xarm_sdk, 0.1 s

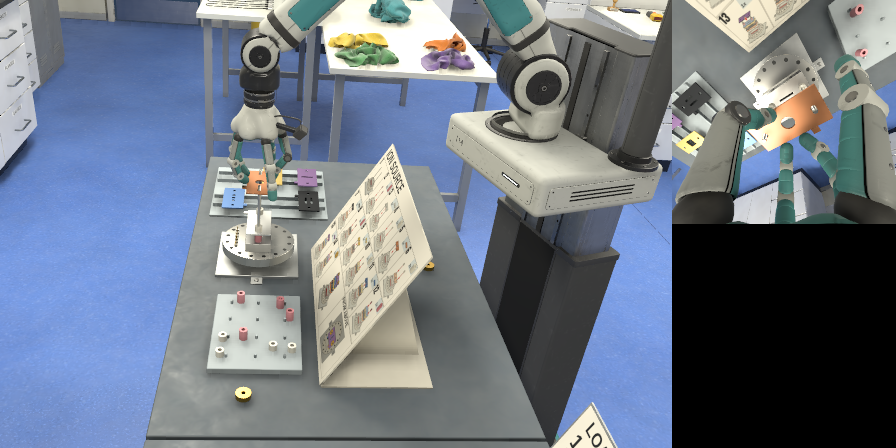R 566 -150 192, 0 0 -100, 96 -28 0, 40, tips 0 -28 147, 89 -29 146, 15 24 146, -13 23 146, -88 -29 145. Base. Camera 911 1027 793, -35 -79 -50, -93 37 8
arm.set_servo_cartesian([565.6, -150.4, 192.0, -180.0, 0.1, 73.8])
arm.set_gripper_position(213)
arm.move_thumb(0.0, -28.3, 147.0)
arm.move_index(89.1, -29.3, 145.5)
arm.move_middle(15.4, 24.2, 146.4)
arm.move_ring(-12.5, 23.4, 146.3)
arm.move_little(-88.5, -29.0, 145.2)
base.move(0.0, 0.0, 0.0)

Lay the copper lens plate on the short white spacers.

arm.set_servo_cartesian([563.0, -149.8, 188.9, -180.0, 0.1, 73.7])
arm.set_gripper_position(136)
arm.move_thumb(0.0, -10.5, 138.6)
arm.move_index(89.0, -29.3, 145.6)
arm.move_middle(8.3, 11.5, 140.3)
arm.move_ring(-7.2, 10.5, 139.6)
arm.move_little(-88.5, -29.1, 145.1)
